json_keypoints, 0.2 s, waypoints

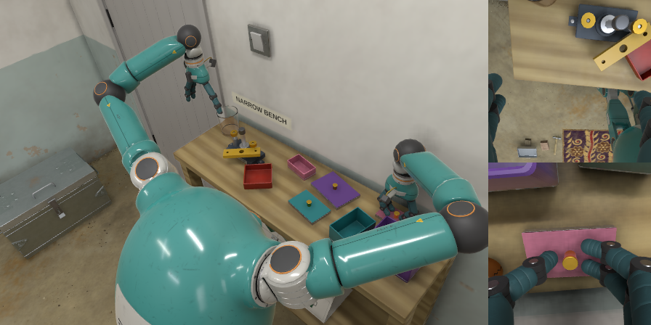R 514 -253 919, 0 0 -100, 11 99 0, 23, tips 0 -20 145, 12 19 147, -12 19 147. L 399 407 1131, 0 1 -100, 0 -100 -1, 126, tips 0 75 145, 12 -74 147, -12 -74 147. Base. Camera -232 -498 1812, 48 57 -67, 68 -72 -13
{"right": {"points": [514.3, -253.2, 1038.5, 512.2, -274.5, 918.6, 516.8, -232.1, 918.5], "thumb": [0.0, -20.5, 145.5], "index": [11.5, 19.3, 146.5], "middle": [-11.5, 19.3, 146.5]}, "left": {"points": [398.5, 406.3, 1251.2, 398.7, 333.9, 1130.8, 398.8, 480.0, 1131.7], "thumb": [0.0, 75.1, 145.4], "index": [11.5, -74.1, 146.5], "middle": [-11.5, -74.1, 146.5]}, "base": [0.0, 0.0, 0.000]}

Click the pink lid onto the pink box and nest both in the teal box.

{"right": {"points": [514.3, -253.2, 1037.5, 512.7, -270.1, 917.6, 516.3, -236.5, 917.5], "thumb": [0.0, -15.5, 145.5], "index": [11.5, 14.3, 146.5], "middle": [-11.5, 14.3, 146.5]}, "left": {"points": [398.5, 406.3, 1251.4, 398.6, 333.9, 1131.0, 398.8, 480.0, 1131.8]}}
